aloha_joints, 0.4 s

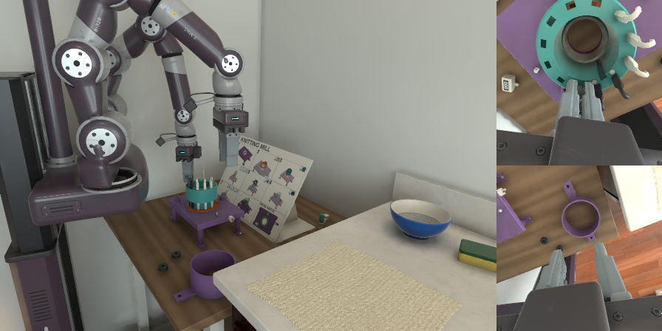R joints 10 -10 23 117 0 50 -10, 329 -234 353, 0 0 -100, 1 -100 0, 36. L joints -19 12 30 127 -2 10 -9, 296 109 184, 1 0 -100, -50 -87 -1, 7. Torso joints 776. Base. Camera 84 -978 599, 35 88 -32, 93 -37 1
[-0.333, 0.215, 0.530, 2.223, -0.037, 0.170, -0.153, 0.07, 0.168, -0.171, 0.400, 2.036, 0.005, 0.880, -0.177, 0.39, 0.776, 0.000, 0.000, 0.000]

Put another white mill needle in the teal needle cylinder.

[-0.334, 0.219, 0.530, 2.224, -0.039, 0.166, -0.150, 0.23, 0.168, -0.171, 0.399, 2.036, 0.005, 0.881, -0.177, 0.39, 0.776, 0.000, 0.000, 0.000]
